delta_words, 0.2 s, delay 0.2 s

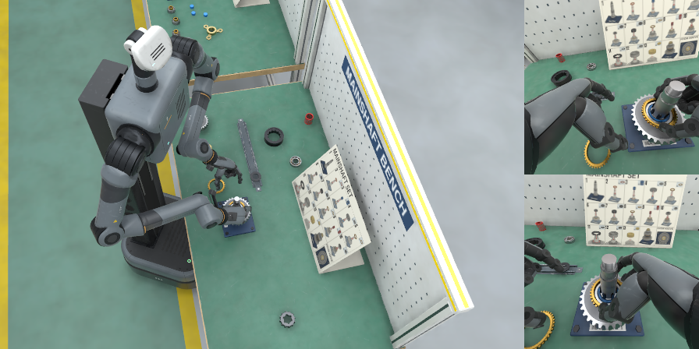R 4 1829 850, -3 84 54, 99 8 -7, 35, tips 18 14 120, 27 85 120, 6 45 64, -14 43 57. L -29 1805 955, 9 89 -44, -87 -14 -47, 52, tips 16 0 123, 28 -93 125, 6 -43 75, -13 -40 66. Base. Camera 1922, 5 87 48, 100 -6 0

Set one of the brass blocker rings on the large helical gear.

R down 9 tipaway 0 close 15t502509497i499487498m500500501r500500500 L open 1t500500500i500500500m500500500r500500500 B500500500
